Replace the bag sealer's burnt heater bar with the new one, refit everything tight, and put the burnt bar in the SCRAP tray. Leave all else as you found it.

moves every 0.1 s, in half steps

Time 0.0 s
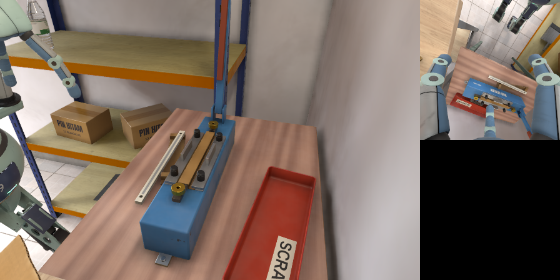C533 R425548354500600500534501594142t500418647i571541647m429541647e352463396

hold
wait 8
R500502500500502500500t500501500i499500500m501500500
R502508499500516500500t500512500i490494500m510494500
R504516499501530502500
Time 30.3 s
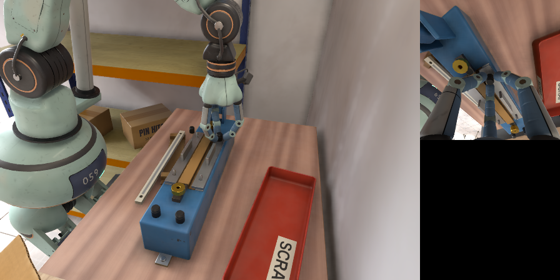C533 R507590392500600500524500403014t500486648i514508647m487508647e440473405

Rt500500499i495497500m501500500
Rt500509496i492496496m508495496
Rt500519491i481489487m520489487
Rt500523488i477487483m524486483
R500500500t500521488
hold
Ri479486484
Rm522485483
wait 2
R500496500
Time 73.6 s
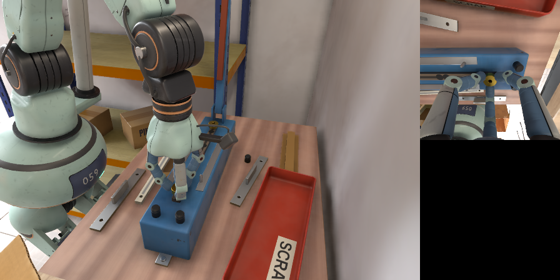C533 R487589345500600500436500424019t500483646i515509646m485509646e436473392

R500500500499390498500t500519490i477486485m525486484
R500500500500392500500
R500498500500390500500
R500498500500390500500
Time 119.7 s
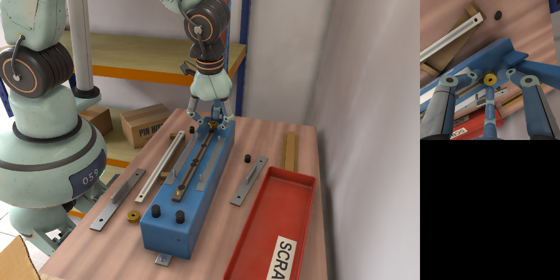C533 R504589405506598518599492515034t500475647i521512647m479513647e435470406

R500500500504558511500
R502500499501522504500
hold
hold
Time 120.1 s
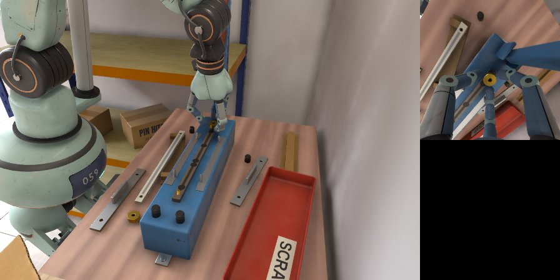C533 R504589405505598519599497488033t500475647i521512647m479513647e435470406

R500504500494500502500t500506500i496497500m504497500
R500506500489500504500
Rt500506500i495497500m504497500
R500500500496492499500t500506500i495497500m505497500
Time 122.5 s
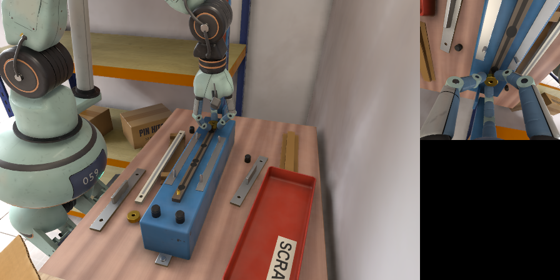C533 R505590405504599513411497546019t500484646i517508646m483507647e436471406

R495494497511552507500t500499500i500501500m499500500
R497496499507586515500t500498500i502502500m497501500
R498498501506600519500t500496500i504504500m496501500
R500500500506602519500t500493499i505505500m495504499
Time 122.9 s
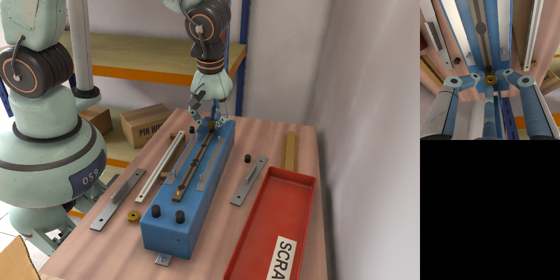C533 R504589405505598518450487585026t500480647i520509646m481509647e435470406

R500500500506600519500t500493499i502503500m497504500
R500500500506600519500t500496500
R500500500504600520500t500499500m500501500
R500500500504602520500t500501500i500501500
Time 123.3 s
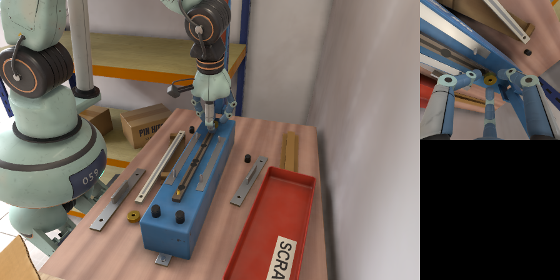C533 R504589405505598518515481597035t500474647i522512647m478512647e435471406

R500500500506602519500
R500500500506600519500
R500500500506600519500
R500500500504600520500
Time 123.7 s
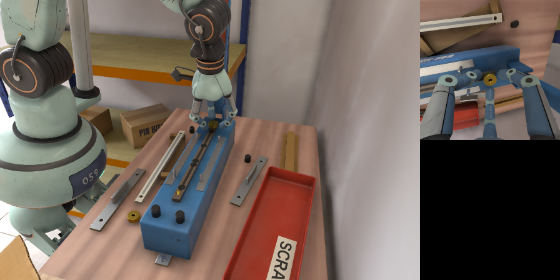C533 R504589405505598518579485559035t500475646i522513647m478512647e435470406

R500500500504602520500
R500500500506594517500
R500500500503558510500
R502500499501520504500
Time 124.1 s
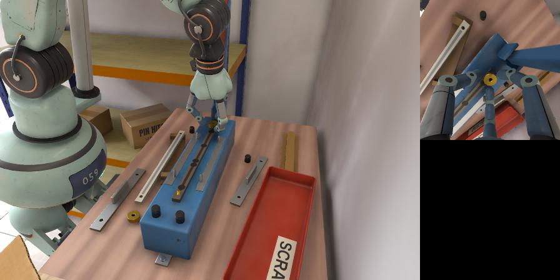C533 R504589405506598518599496490034t500475646i521512646m478512647e435470406

hold
R500500500500500500500
hold
Rt500505500i496498500m505498500
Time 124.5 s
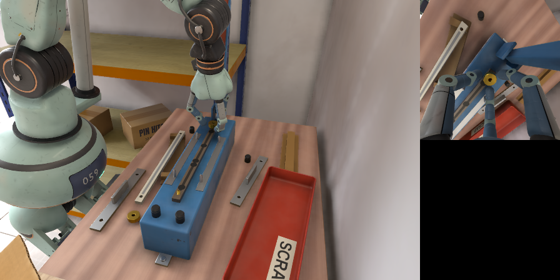C533 R504589405505598518599497489034t500475646i522513646m478512647e435470406

R500504500494500502500
R501506502490500503500t500505500i496498500m505497500
R501504502492500502500t500505500i496498500m505497500
R500500500496492499500t500499500i496497500m505497500
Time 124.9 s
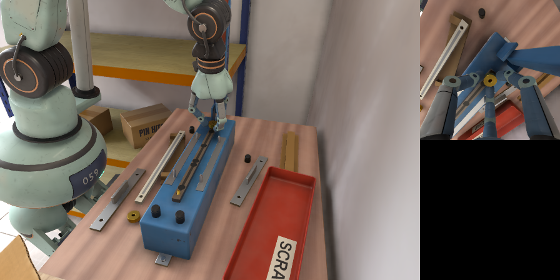C533 R504589405504599513599498489024t500480647i518511647m483510647e436471406

R500500500498456494500t500501499i499499499m502499499
R500500500496418489500t500507497i492495496m508495496
R498500501496400487500t500513495i485490492m515492491
R498500501496396487500t500515493i481488488m519490488
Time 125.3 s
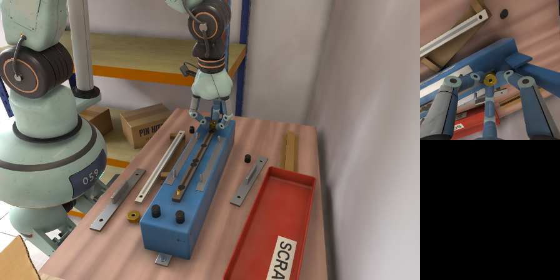C533 R504589405504599513591491540021t500482646i516511647m485508647e436471406

R500500500496396487500i482487489
R500500500498396486500
R498500501497396484500
R498500501495396485500t500512494
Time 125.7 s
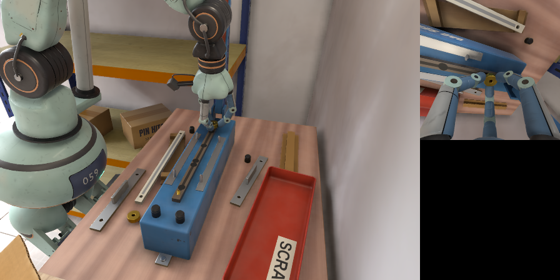C533 R504590405504599513536486592020t500483645i515512646m484508646e436471406

R498498501495396485500m520491488
R500498500496394487500
R499500498496394487500i485486490
R499500498497396484500
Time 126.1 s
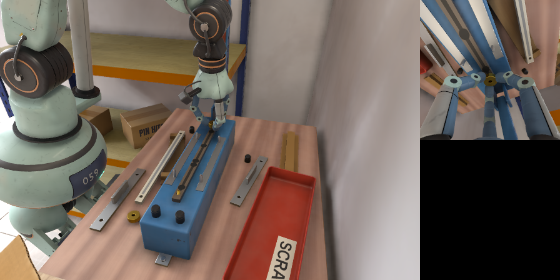C533 R504589405503599513468489594020t500483645i514511646m484508647e436471406

R497500499497396484500i486486491m521492489
R497500499496404487500
R499500498498440492500
Rt500513494i487488492m522492488
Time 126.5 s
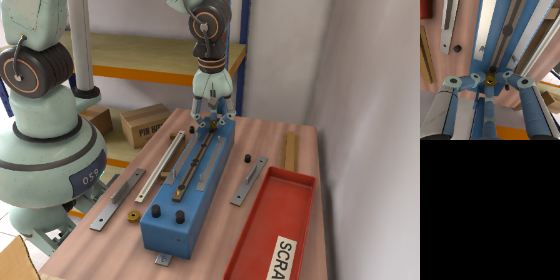C533 R504590405503599513412497547020t500482646i514510645m484508647e436471406

hold
hold
R499496498506508498500t500507497i493494496m512496494
R499494496512520498500t500500499i499500500m500500501
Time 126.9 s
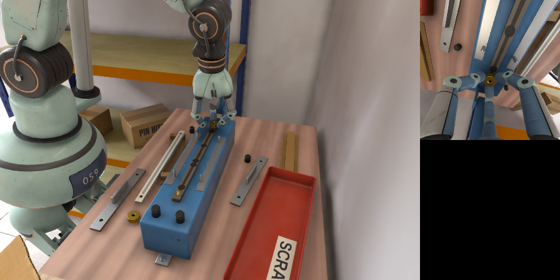C533 R504589405504599514412497548020t500482646i515510645m484508647e436471406

R499494496510552505500t500498500i501501500m498501500
R499496498507584515500t500496500i503502500m496501500
R500500500506598519500t500496500i503502500m497501499
R500500500506602519500t500498500
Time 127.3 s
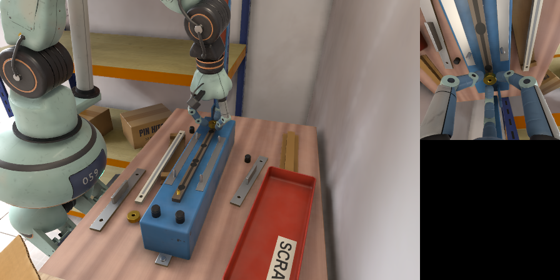C533 R504589405505598518450487585028t500478646i517512646m480510647e435470406

R500500500506600519500t500498500i502501500m497502499
R500500500506600519500i503500501m498502500
R502500499504600520500m499502500
R500500500504602520500t500499501
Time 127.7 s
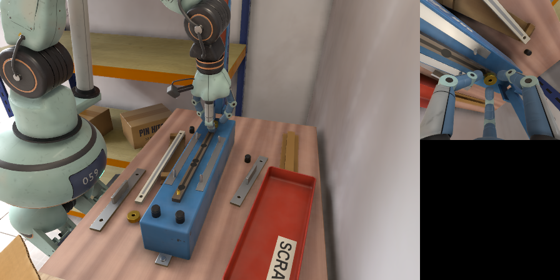C533 R504589405505598518515481597032t500476646i520512646m478511647e435470406

R500500500506600519500i501500500
R500500500506600519500
R500500500506602519500
R500500500506602519500
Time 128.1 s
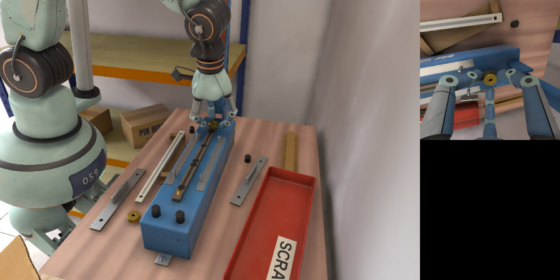C533 R504589405505598518580485559034t500475647i521512646m478512647e435470406

R500500500506600519500
R500500500504594518500
R500500500502558512500
R500500500501520504500
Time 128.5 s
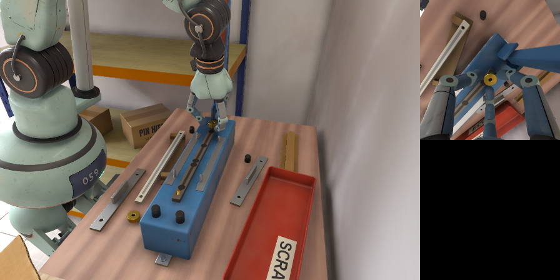C533 R504589405505598518600496493033t500475647i521512646m478512647e435470406

hold
R500500500500500500500
hold
hold
R501502502494500502500t500506500i496498500m505498500
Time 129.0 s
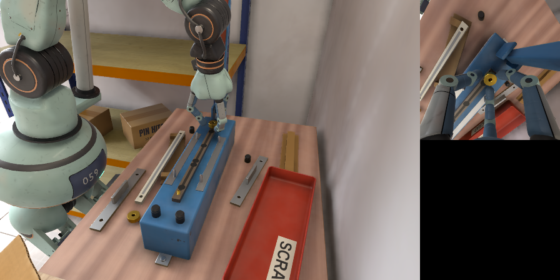C533 R504589405505598517599497489033t500476647i521512646m478512647e435470406

R501504502490500503500
R501504502t500506500i496498500m505497500
R500502500497492499500t500506500i496498500m505497500
R500500500498456494500t500501500i501500500m505497500
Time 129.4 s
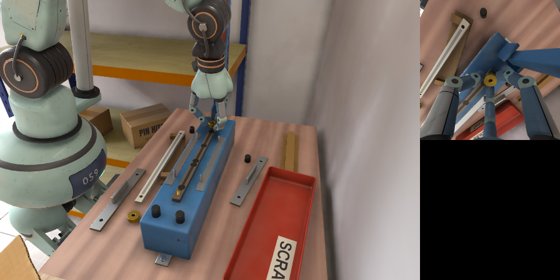C533 R504589405504599513600497496023t500482648i518511647m484510647e436471406

R500500500496418489500t500504498i497498498m503498498
R502502499496400487500t500509495i490493494m510495494
R500500500495396485500t500514493i483490491m516492490
R500500500495394485500t500516492i481488489m519491489
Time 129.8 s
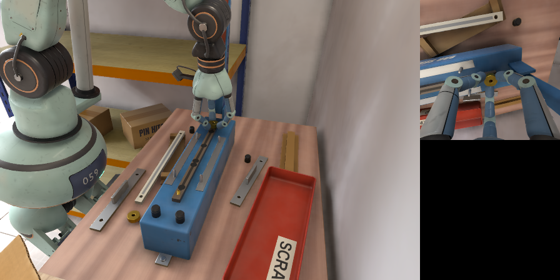C533 R504589405504599513576488564020t500483646i516510646m484508646e436471406

R500500500496396487500i482488490m519491489
R500498500496396487500
R500498500497396484500t500514493m520491489
R500500500497394484500
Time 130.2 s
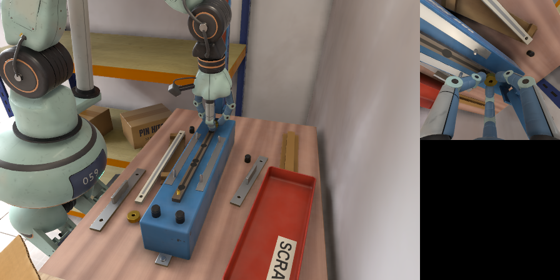C533 R504589405504599513506486599020t500484646i516510646m484509646e436471406

R498500501495396485500
R498500501496396487500
R498500501496396487500
R498500501497396484500i484488491m522491488
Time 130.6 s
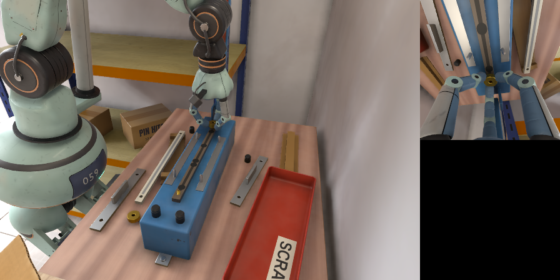C533 R504589405504599513433493574020t500484646i515510645m483508647e436471406

R498498501498402486500
R498498501498440492500
R498500501499478496500
hold
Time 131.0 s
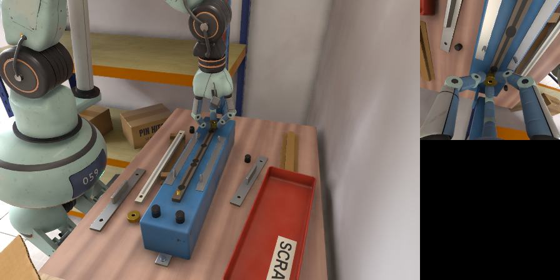C533 R504589405504599513411498545020t500483646i515509645m484508647e436471406

hold
R499496498506508500500t500511495i489491494m517494491
R499494496513522500500t500504498i496497498m506498497
R499494496511554507500t500499500i500501500m499500500
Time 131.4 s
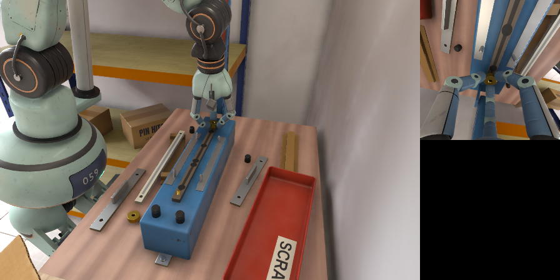C533 R504589405505598518417494556021t500482647i516509645m484510647e435471406

R497498499507584515500t500497500i502502500m497501500
R500500500506598517500t500495500i504503500m495501500
R500500500506600519500t500494500i506504501m494502500
R500500500506600519500i504502501m496502500
